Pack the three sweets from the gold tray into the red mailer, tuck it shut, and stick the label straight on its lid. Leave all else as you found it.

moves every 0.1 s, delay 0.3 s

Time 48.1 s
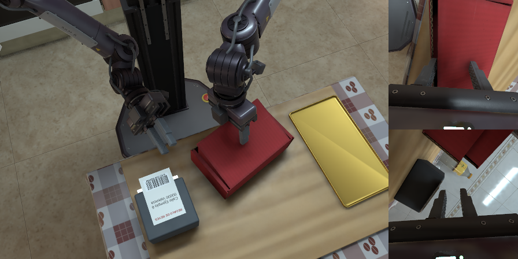C566 R483683321551503414555422530024e407617389 L523686333512598485561481423057e553618423

R492505493508505484500 L500512502510500507500
R492504492507505484500 L500510502507500505500
R491504492507505484500 L501504502
R491505493507504484500 L501496502
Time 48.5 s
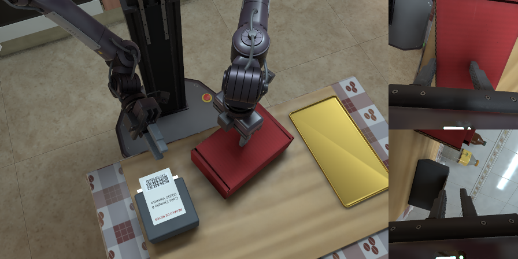C566 R479685318545500411535408517024e412618391 L523688334500600500562500422057e536620422

R491504494507504484500 L502488502501500501493
R492504495506504486500 L509481503
R494503496505504489500 L519479507
R497501498503502494500 L531482509499500500500
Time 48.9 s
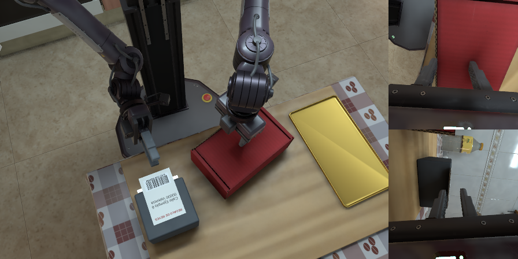C566 R475687314539500408511401505024e416618393 L524686334498600503562503422056e534620422

L540485510499500499493
R499500501500500500500 L543486511499500498500
L540487510499500498493
L531490508499500499500
